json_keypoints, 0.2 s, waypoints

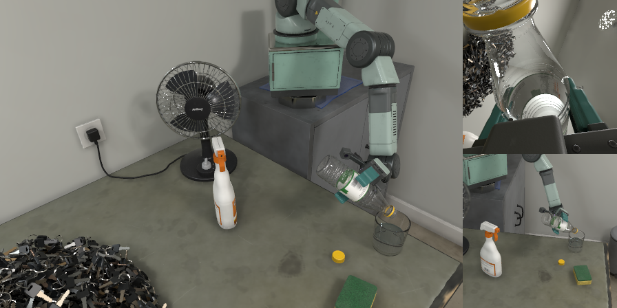R 648 58 183, 78 -57 26, 14 56 82, 61. Camera 1292 -132 716, -83 -11 -55, -8 99 -8
{"arm": {"points": [554.5, 127.3, 151.6, 642.0, 35.8, 149.7, 653.2, 80.9, 216.0]}}

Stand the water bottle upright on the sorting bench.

{"arm": {"points": [553.4, 119.9, 151.8, 641.4, 30.3, 143.9, 649.8, 64.7, 210.9]}}
